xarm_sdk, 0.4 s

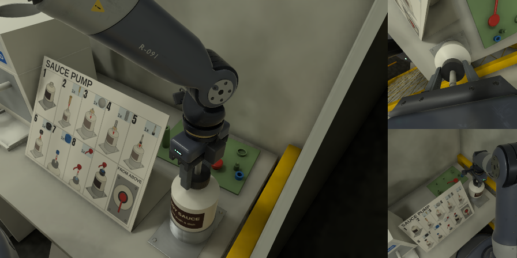R 454 -239 189, 0 1 -100, 98 -18 0, 51. Base. Camera 149 -397 613, 65 37 -66, 54 -84 7
arm.set_servo_cartesian([454.4, -239.2, 189.1, -179.8, -0.3, 79.9])
arm.set_gripper_position(392)
base.move(0.0, 0.0, 0.0)

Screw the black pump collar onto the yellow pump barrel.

arm.set_servo_cartesian([455.6, -239.5, 187.5, -179.8, 0.0, 28.1])
arm.set_gripper_position(362)
base.move(-0.2, 0.0, 0.0)
